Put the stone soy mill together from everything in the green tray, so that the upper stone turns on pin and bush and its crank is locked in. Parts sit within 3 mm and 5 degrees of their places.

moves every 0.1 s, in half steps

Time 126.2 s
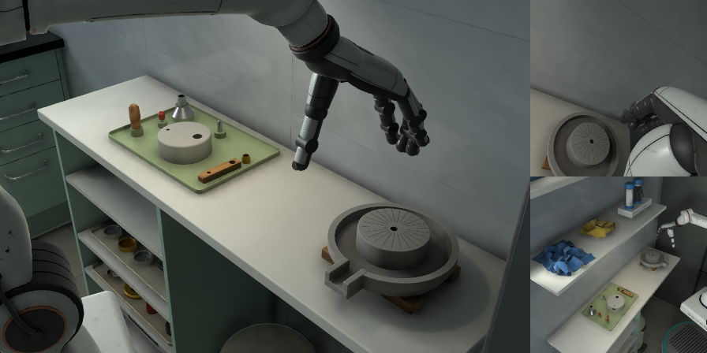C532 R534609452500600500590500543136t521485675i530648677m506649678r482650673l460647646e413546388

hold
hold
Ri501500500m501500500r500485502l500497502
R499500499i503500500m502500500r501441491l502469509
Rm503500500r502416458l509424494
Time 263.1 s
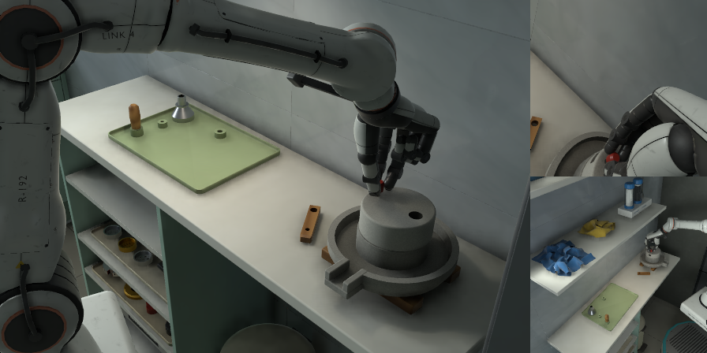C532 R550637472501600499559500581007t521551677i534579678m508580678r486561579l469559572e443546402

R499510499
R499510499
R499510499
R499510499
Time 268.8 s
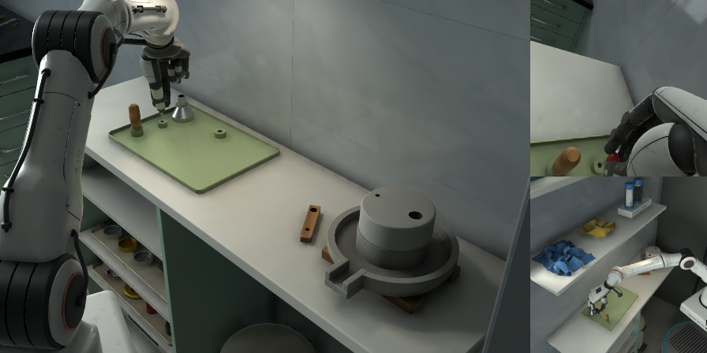C532 R435659596501600499490501600007t521551676i534579678m508580678r486561579l469559572e434575462

R497504497
R497504497t502511497i498492497
R499506496
R500506497
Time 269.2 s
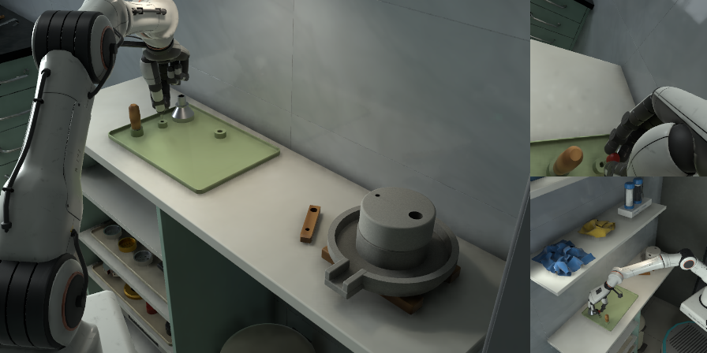C532 R435661596501600500490501600007t521551676i533579678m508580678r486561579l469559572e434575462

R500508497
R500508497
R500508497
R500506497
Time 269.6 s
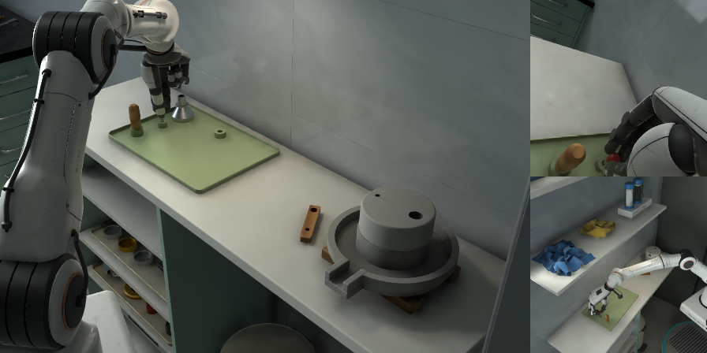C532 R435663596501600499490501600007t521551676i533579678m508580678r486561579l469559572e434575463

R500506497
R500506497
R500508497
R499508499
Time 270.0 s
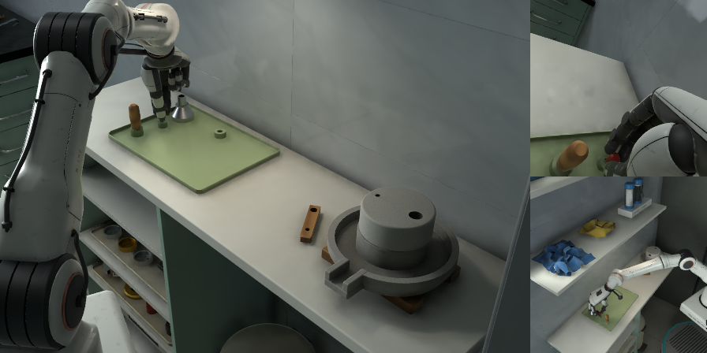C532 R435665596501600499490501600007t521551676i533579678m508580678r486561579l469559572e434576463

R499506499
R500506497
hold
R500498497
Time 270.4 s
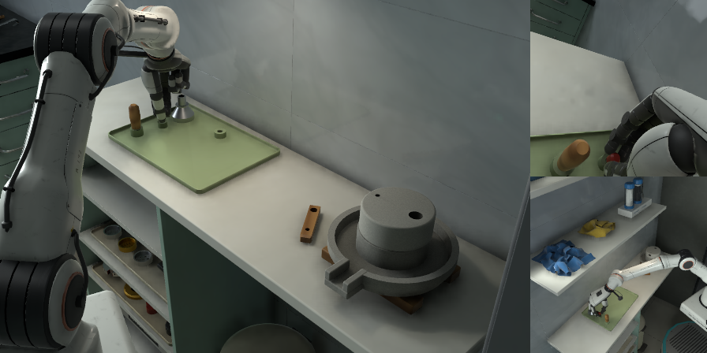C532 R435666596501600500490500600007t521551676i533579678m508580678r486561579l469559572e434576463

hold
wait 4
Rt502508498i499494498m500496498
Rt501503499i500498499m500499499
Rt500499500i500501500m500501500
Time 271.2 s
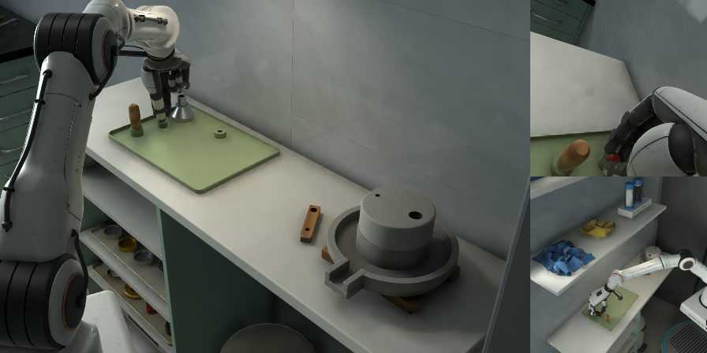C532 R435666596501600500490501600007t521550676i534579678m508580677r486561579l469559572e434576463

Rt500499500i500502500m500502500
Rt500498500i499502500m500502500
Rt500498500i500502500m500503500
Rt500494500i500507500m500507500r500499502l500499502
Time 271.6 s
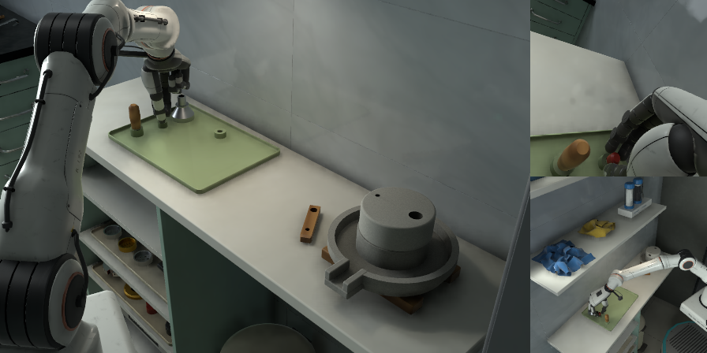C532 R435666596501600499490501600013t520548676i533582678m508583677r486561579l469559572e434576463

Ri500508500m500507500r500496505
Rt501497500i500506500r500497508l501497507
Rr500499505l501499504
Rr500500503l501498508
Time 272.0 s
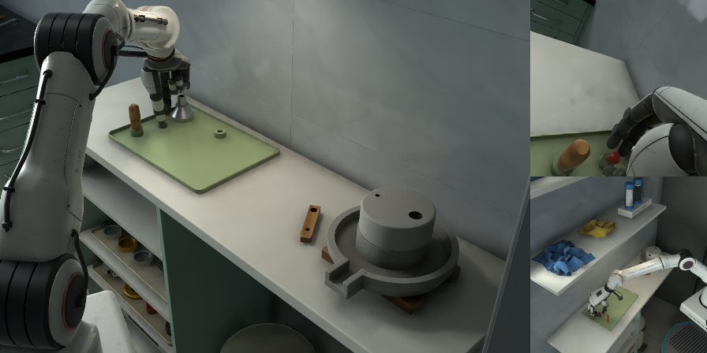C532 R435666596501600500490501600024t521544676i533589678m508589677r486557587l469557578e434576463

R500496497r500500503
R500494497t500497500i500503500m501503500l501499505
R499486499t500496500i500505500m501504500r500500503
R500476497i500504500r500500503l501500502
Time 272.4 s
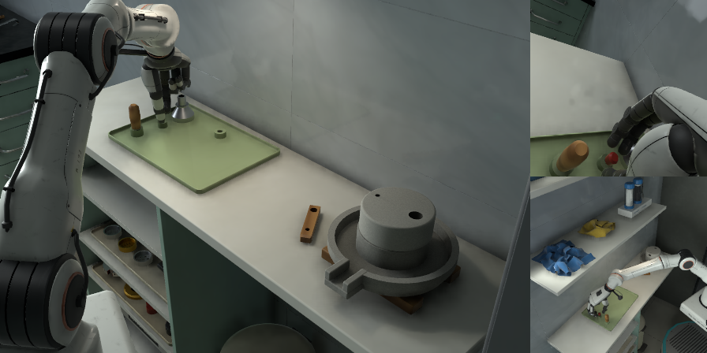C532 R435665596501600500490501600029t521541676i533592678m509592677r486557590l470555584e434576463

R504460493r500500503
R512450483501504501500r500500503
R529448467501512501500
R544454451500522500500
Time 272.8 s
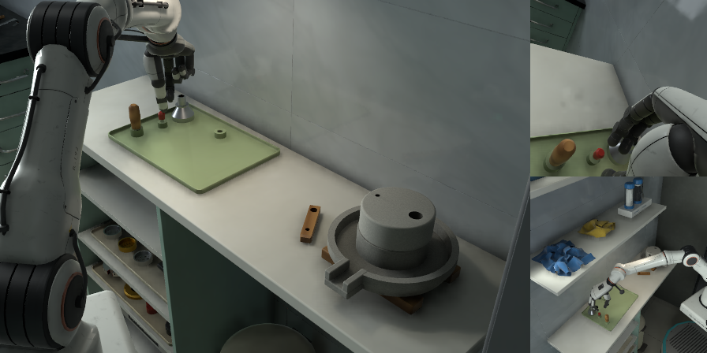C532 R439655591500600501496499600032t521540676i534594678m509593678r486557594l470555585e435570458

R553464442499530499500
R554474438499534499500
R556482437499536499500
R557486435499536499500
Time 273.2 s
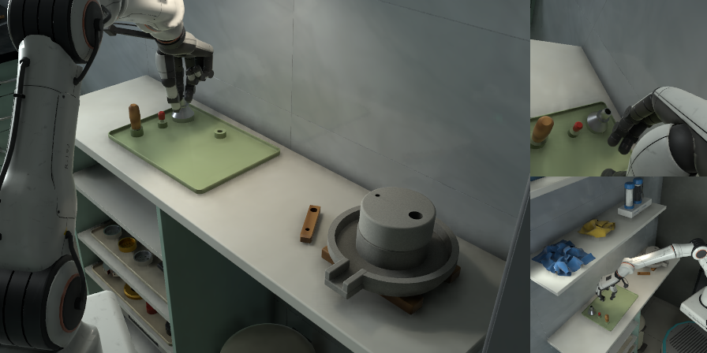C532 R451649578500600501522499598032t521540676i534594678m509593678r486557594l470555585e435560446

R557490438499536499500
R557492435497538500500
R557494435496538498500
R559496437497536497500
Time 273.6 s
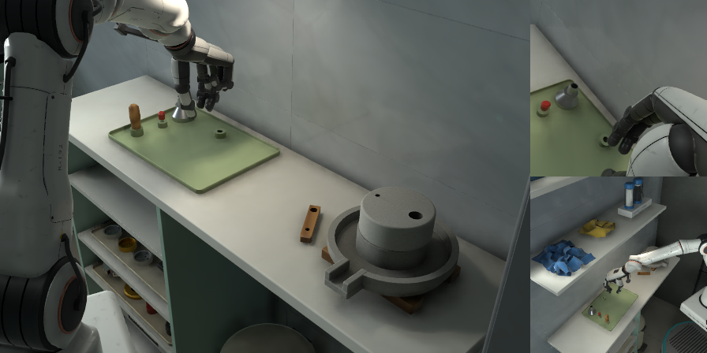C532 R464648565500600501548499588032t521540676i534594678m509593678r486557594l470555585e435554436

R559500437497536497500
R557502435499538499500
R557502435499538499500
R559502437496536498500
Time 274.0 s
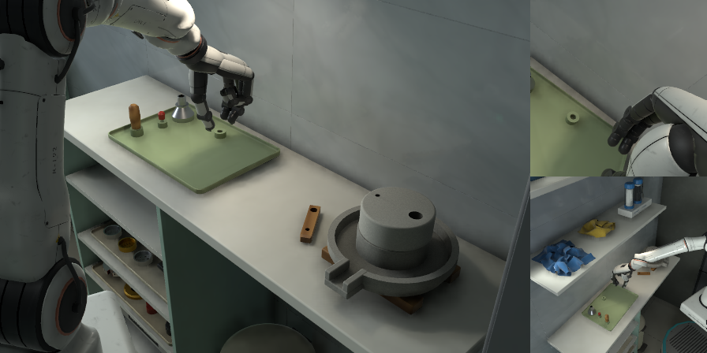C532 R476648551500600501571499571032t521540676i534594678m509593678r486557594l470555585e435551428

R557504438496536498500
R557508438499536499500
R557508435499538499500
R557508435497538500500
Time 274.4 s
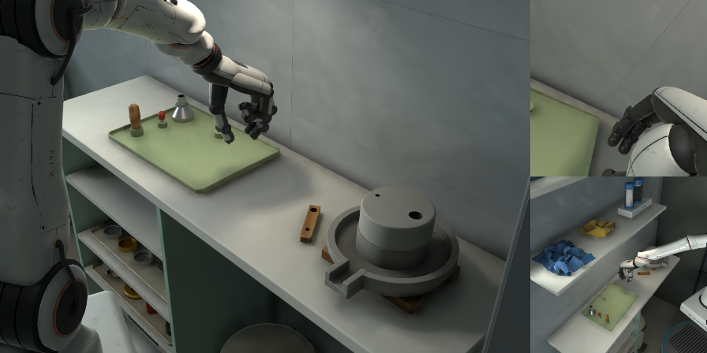C532 R489650538499600501587500549032t521540676i534594678m509593678r486557594l470555585e436549424

R559510437497538500500
R557510438497536497500
R556512437497536497500
R556512437499536499500
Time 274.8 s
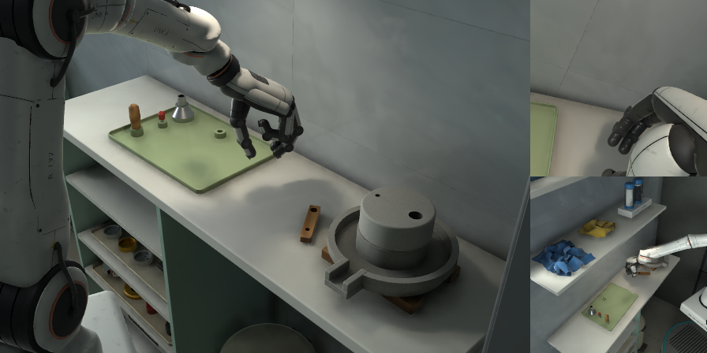C532 R501652525500600501597500523032t521540676i534594678m509593678r486557594l470555585e437549421

R559516437497538500500
R557518438497538500500
R556520440499538499500
R556522437499536499500
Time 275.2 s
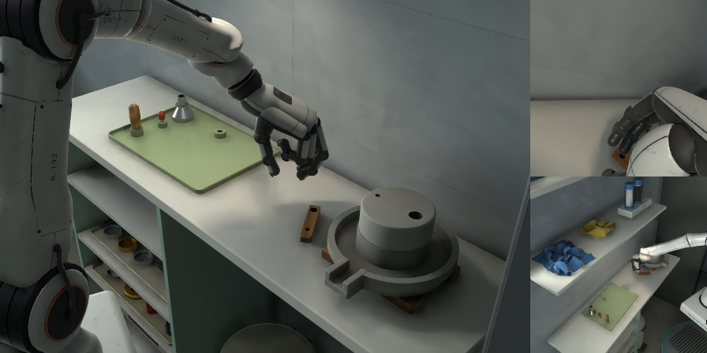C532 R513656512500600502600501495032t521540676i534594678m509593678r486557594l470555585e440549422

R556528437497532500500
R554532441497528500500
R541538453499518499500
R525538468499510499500
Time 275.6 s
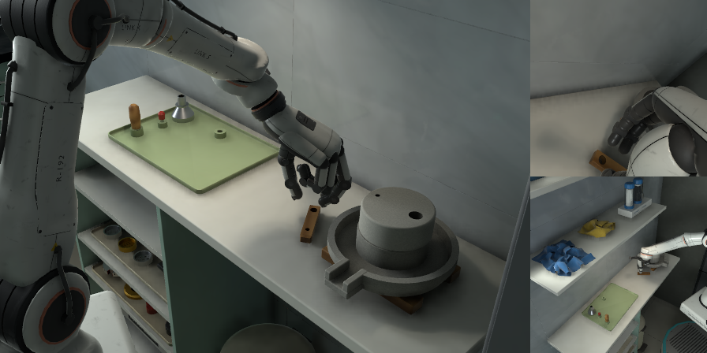C532 R523663502499600501598501479032t521540676i534594678m509593678r486557594l470555585e444550423

R512532483
R504524493
R500512497
hold
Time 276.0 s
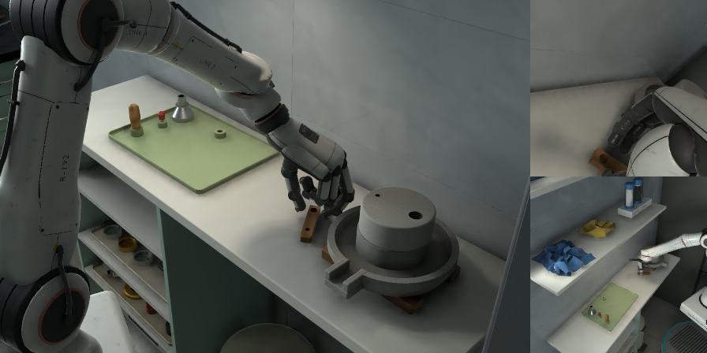C532 R525668500499600500597501477032t521540676i534594678m509593678r486557594l470555585e446552425

hold
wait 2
R499502496
R497504494499498499500
R496504496
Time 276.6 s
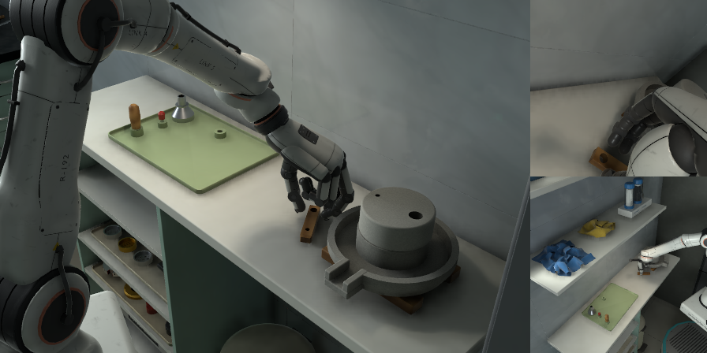C532 R525669499500600500598500478032t521540676i534594678m509593678r486557594l470555585e446552425

R497504497
R500508497
R500510497
R500508497
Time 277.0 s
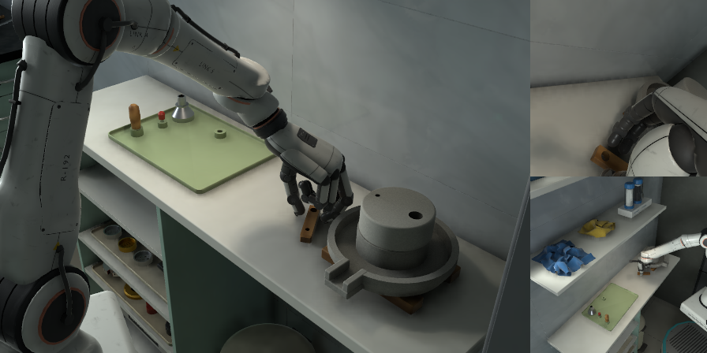C532 R524671499500600500598500478032t521540676i534594678m509593678r486557594l470555585e446552426

R500508497
R500510497
R497508497
R500498497
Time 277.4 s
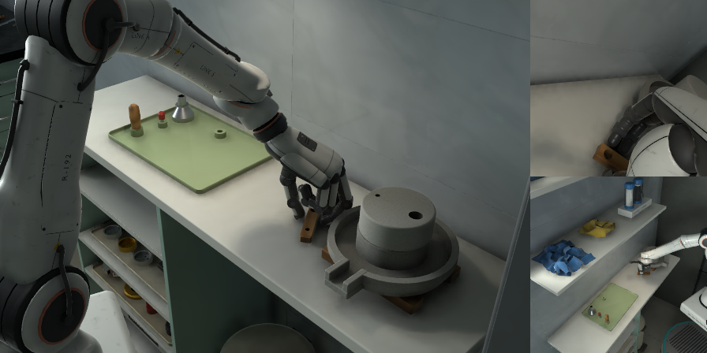C532 R524673499500600500598500478032t521540676i534594678m509593678r486557594l470555585e447552427

R500498497
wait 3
Rt500499500
Rt500498501
R497498497
R496500498t500499501
Rt500505500i500496500m500496500
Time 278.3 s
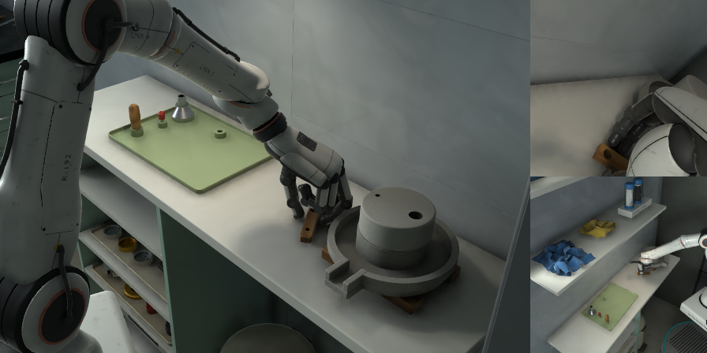C532 R524672499500600500598500478032t521540677i534594678m509593678r486557594l470555585e447552427

Rt500505500
Rt500506500i500496500m500496500
Rt500506499i500495500m500496500
Rt500506499m500496500
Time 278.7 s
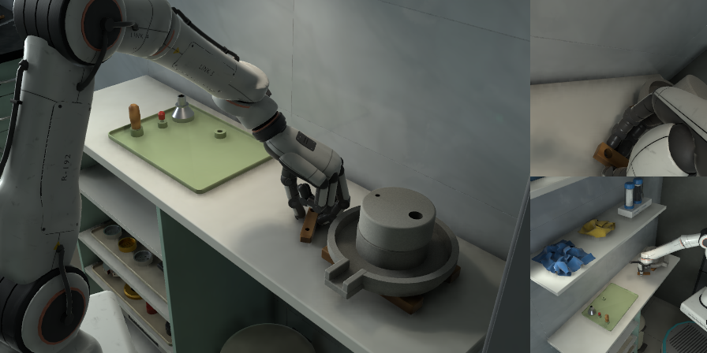C532 R524672499500600500598500478022t521545677i534589678m509588678r486557594l470555585e446552427

Rt500505500i500495500m500495500
Rt501502500i500499500m499500500
Rt501511497i499496498m499496498r500500498l500500497
Rt502520493i498491497m499492496r500500496l501500496
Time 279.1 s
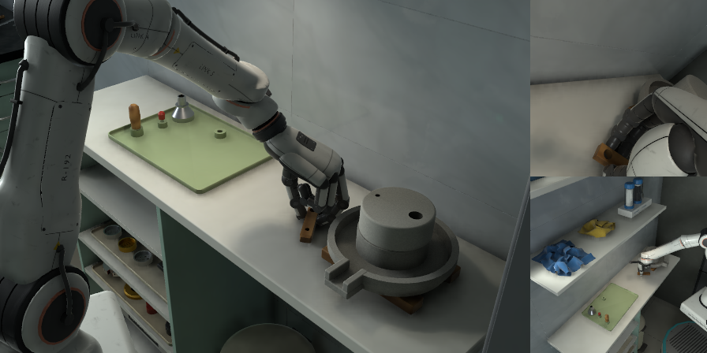C532 R524672499500600500598500478019t521546677i534586678m509587678r486557593l470555584e446552427

Rt503524491i498489496m500489495r500500496
R500492497r500500496l501501496
R500482497t502523492i498487496m499488495r500500496l501501496
R500466497501498499500r500500496
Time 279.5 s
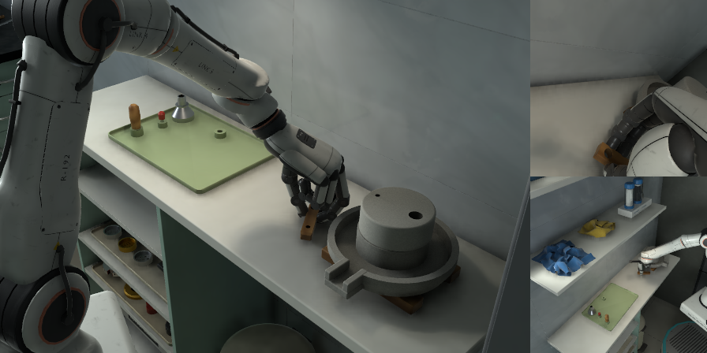C532 R524670499500600500598500478016t521549676i533586678m509586677r486557587l470556578e446552426

R500456497500494500500r500501496l500501497
R500456497500486500500r499501496l500501497
R500466497500476500500
R500470497500470500500r499501496l500501497
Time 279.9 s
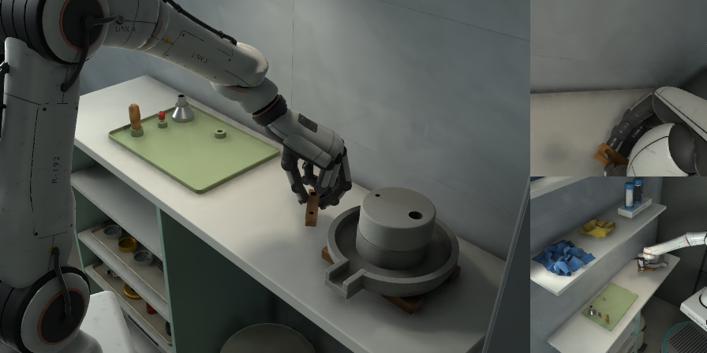C532 R524663499501600500599499489016t521549676i533586678m508586677r486558583l470558575e443549420

R502468496500466500500
R502466496500464500500
R503464494500464500500r500502499l500501499
R503466492501464501500
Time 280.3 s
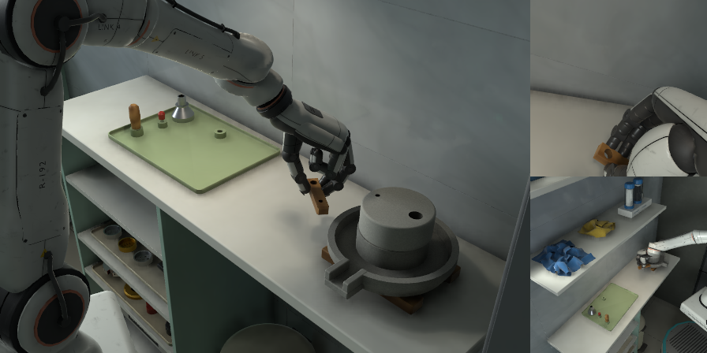C532 R524656499501600499599499516016t521549676i533586678m508586677r486559580l469559573e440547412

R504466493501462501500
R506466492500464500500r500502499
R507468490500464500500
R509474486501466501500
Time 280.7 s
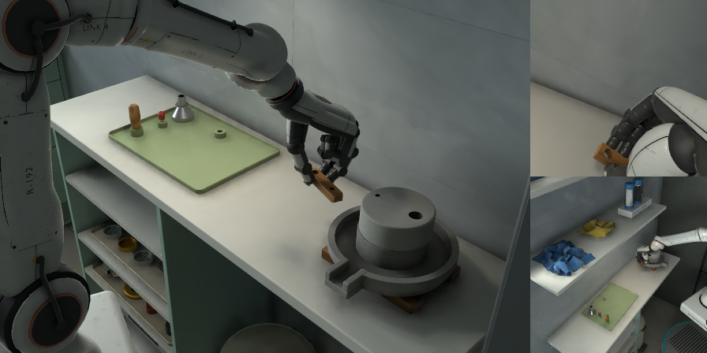C532 R526649498501600498590500543016t521549676i533586678m508586677r486561580l469559572e437546406

R513478485501468501500
R515484484501472501500
R515488484501474501500
R513494485503480500500
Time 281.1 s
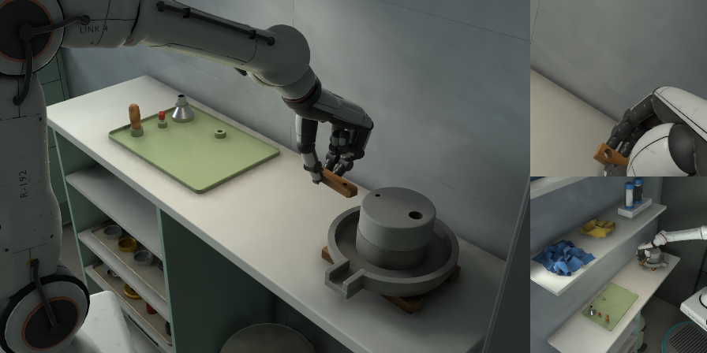C532 R529646495501600499578500562016t521549676i533586678m508586677r486561580l469559572e436545403

R513498485501484499500
R512502483500490500500
R513500485
R509498489
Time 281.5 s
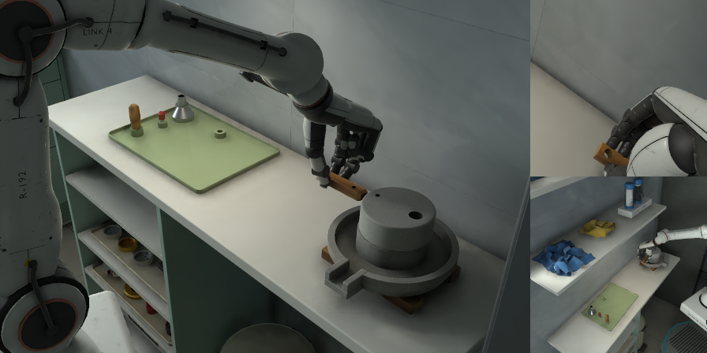C532 R532646492501600499573500568016t521549676i533586678m508586677r486561580l469559572e437545403

hold
Rt501522493
hold
hold
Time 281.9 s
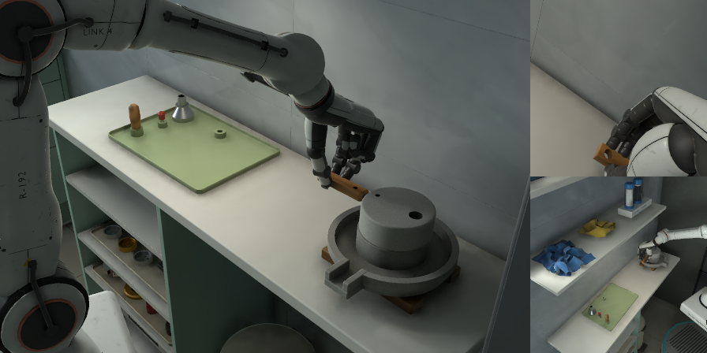C532 R532646491501600499573500568016t520548676i533585678m508586677r486561580l469559572e437545403

R500498497
R500498494
R502498493
R503496492
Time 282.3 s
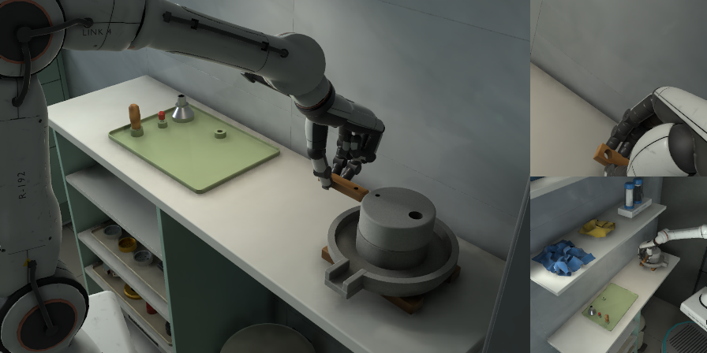C532 R532646491501600499573500568016t520548676i533585678m508586677r486561580l469559572e437545403

R505498490
R506498492
R507498490
R507498490
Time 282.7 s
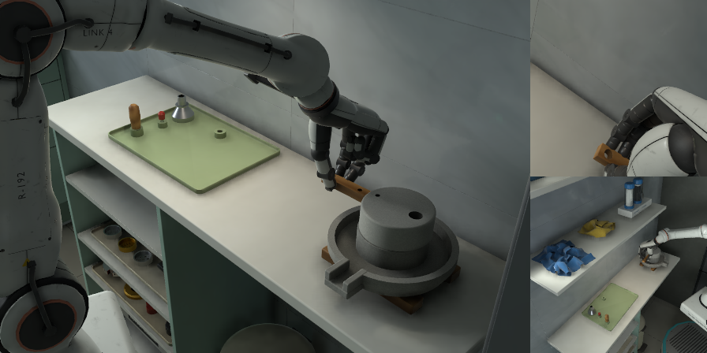C532 R534645489501600499573500568016t520548676i533585678m508586677r486561580l469559572e437545403

R506498489
R506498489
R507498490
R507498490
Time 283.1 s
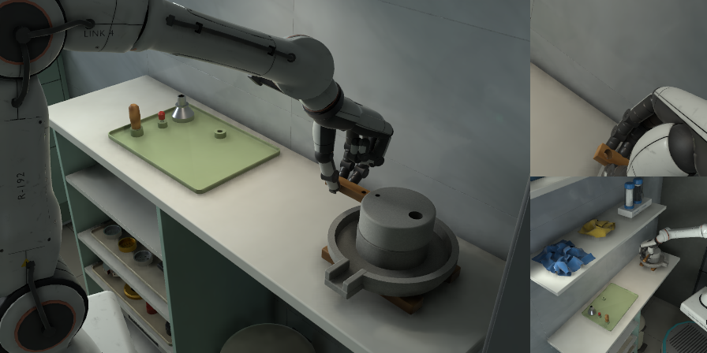C532 R536645487501600499573500568016t520548676i533585678m508586677r486561580l469559572e437545403

R507498490
R507498490
R505498490
R505498490
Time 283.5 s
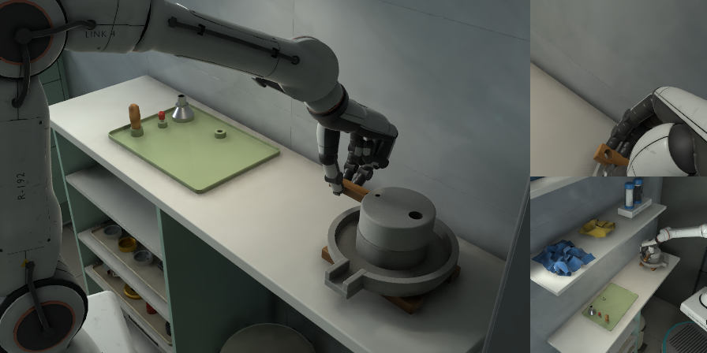C532 R537645486501600499573500568016t520548676i533585678m508586677r486561580l469559572e438545403

R507498490
R507500490
R507498490
R506498489
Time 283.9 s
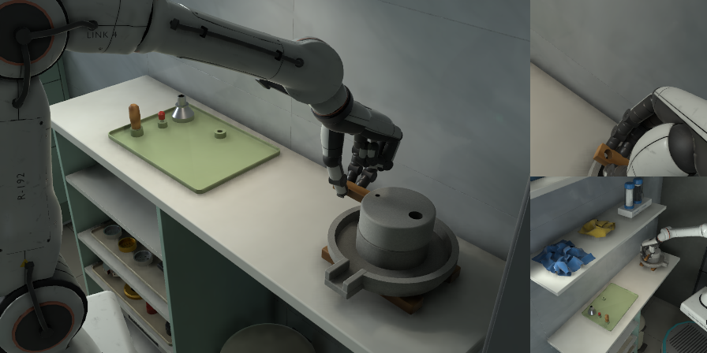C532 R539645484501600499573500568016t520548676i533585678m508586677r486561580l469559572e438545402

R506498489
R507498490
R507498490
R507500490
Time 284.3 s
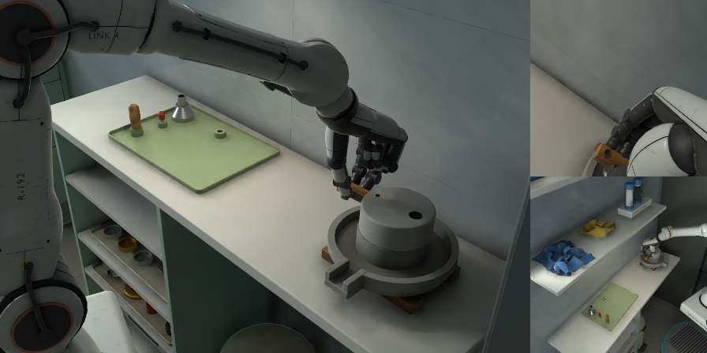C532 R541645482501600499573500568016t520548676i533585678m508586677r486561580l469559572e439545402

hold
hold
R500498497
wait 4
R500498497
hold
hold
hold
Rt501514496i499493498m500493498
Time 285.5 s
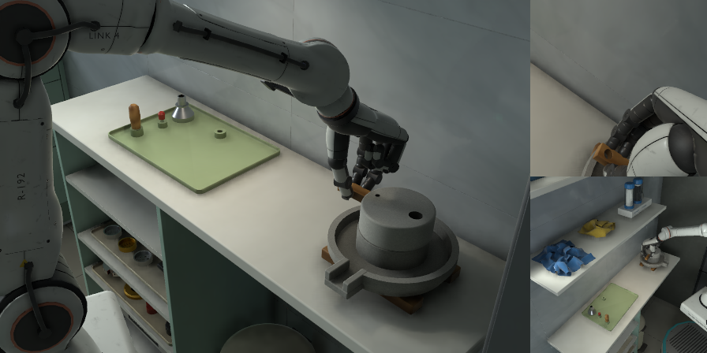C532 R541645482501600499573500568016t520548676i533585678m508586677r486561580l469559572e439545402

R500500494t500502500i500499500m500499500
R502500493t500499500i500501500m500501500
Rt500499500i500501500m500501500
Rt500499499i500502499m500502499
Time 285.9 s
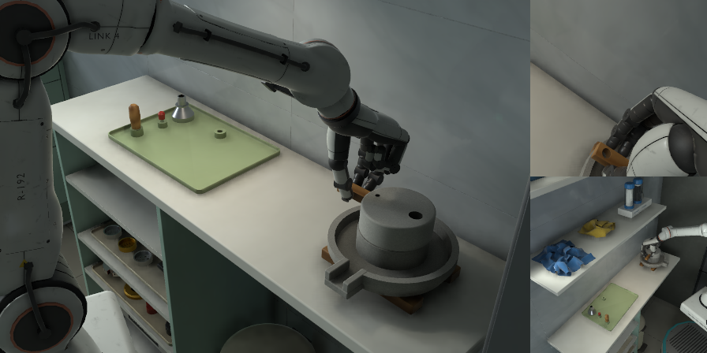C532 R541645481501600499573500568020t521545677i533587678m509587678r486561580l469559572e439545402

R499498499t500498500i500503500m500502500
Rt500494500i500506500m500506500r500498503l501498503
Rm500505500r500496505l501497504
Ri500503500m500503500r500497510l501497508
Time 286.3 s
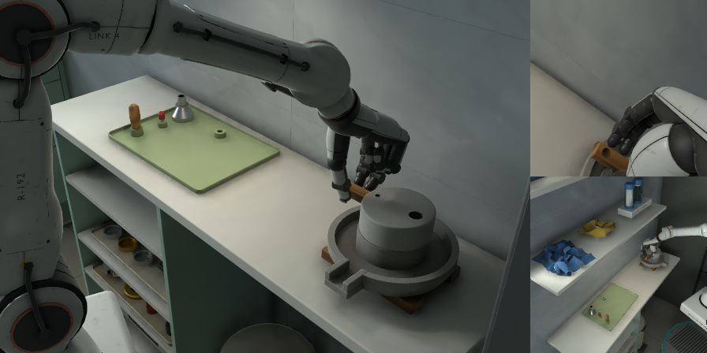C532 R541645481501600499573500568031t521540676i533593678m509593678r486558584l469557576e439545402

Rl500499505
Rr500500506
Rt501500500r500500503l501500502
R499494499r500500503l501500502
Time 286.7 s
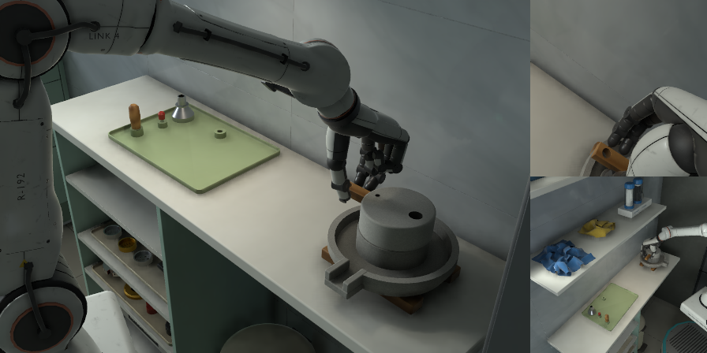C532 R541645481501600499573500568032t521540676i533593678m509593678r486558591l470556581e439545402

R499484499r500500503l501500502
R497474500t500501500l500500503
R491466505t501508498i500497499m500497499r500500499l500500501
R480464519t500501500i500499500m500499500r500499500l500500502
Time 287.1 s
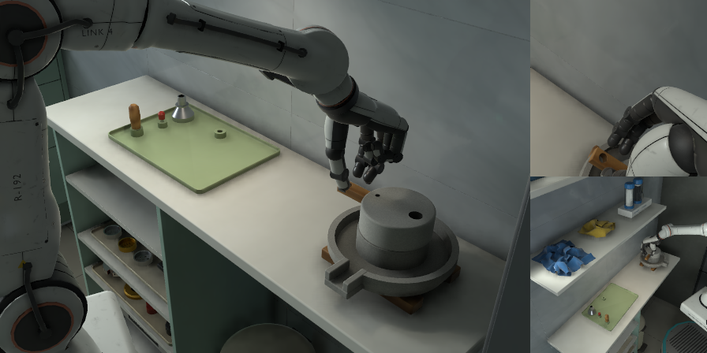C532 R540640483501600499573500568026t522544676i533592677m509592677r486558593l469556583e437545401

R463468537500496500500t501509498i500496499m500496499r500500498l501500499
R449474553500492500500t501514496i499493498m500493497r500500496l501501496
R436480566501488501500t500498500i500501500m500501500r500500501l500500501
R430484574501486501500t499492502
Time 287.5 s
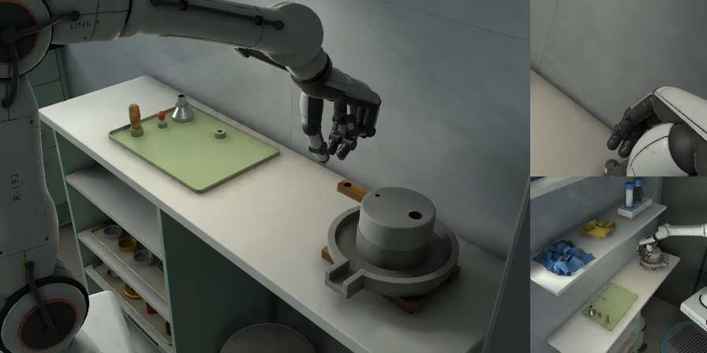C532 R528635495501600499568500573018t522549674i533589677m509589676r486557592l470556583e434545401

R425488578500484500500m500505503l500500503
R425492578501482501500m500501501l501500501
R427496577501482501500i500500501
R427496577501484501500
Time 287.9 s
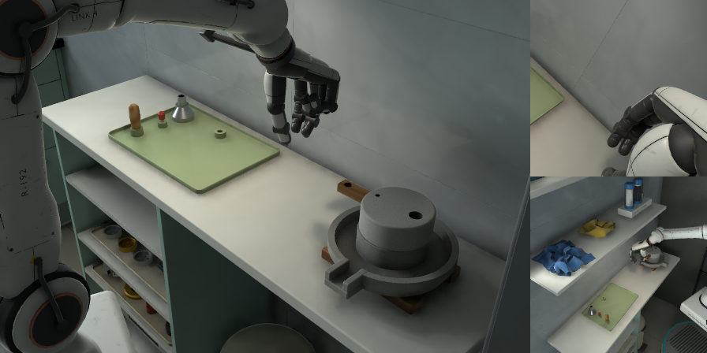C532 R512633513502600499559500581028t521542676i533592678m509592678r486557594l470556585e434545403

R424496580503484503500
R424500577503482503500
R425502578501482501500
R427504577501482501500
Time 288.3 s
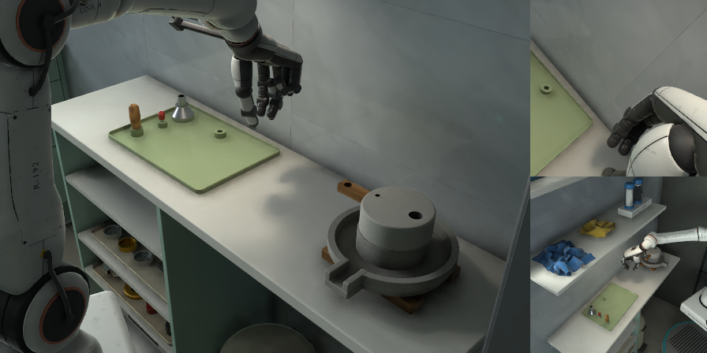C532 R496633530501600498548501588028t521542676i533592678m509592678r486557594l470556585e436546409

R425504578503482503500
R427506577504484502500
R427506577504484502500
R427508577503482503500
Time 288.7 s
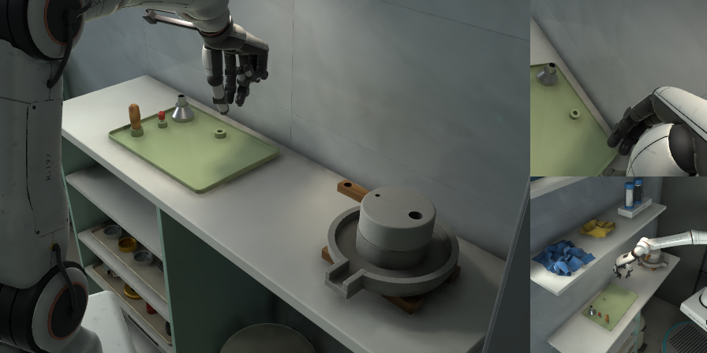C532 R479635548501600499536501593028t521542676i533592678m509592678r486557594l470556585e437548419

R428510575503482503500
R427512577503482500500
R428514575503484500500
R428516575503484503500
